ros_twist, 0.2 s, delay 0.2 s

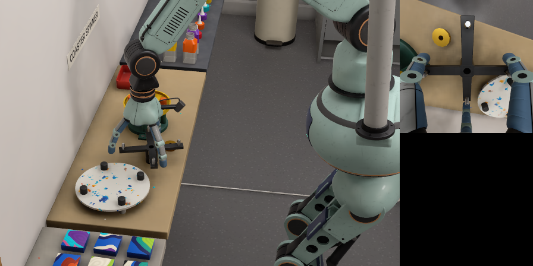R 455 276 845, 0 1 -100, 9 100 1, 142, tips 0 -81 147, 70 40 146, -70 40 147. Base. Camera -41 1542 1840, 22 -79 -57, -96 -28 2

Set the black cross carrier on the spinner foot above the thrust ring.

twist: {linear: {x: 0.000, y: 0.000, z: 0.000}, angular: {x: 0.00, y: 0.00, z: 0.00}}
gripper: {position: 0.118}
thumb: {thumb_x: 0.000, thumb_y: 0.026, thumb_z: 0.001}
index: {index_x: -0.029, index_y: -0.018, index_z: 0.001}
middle: {middle_x: 0.028, middle_y: -0.015, middle_z: 0.002}
cmd_vel: {linear: {x: 0.000, y: 0.000}, angular: {z: 0.00}}
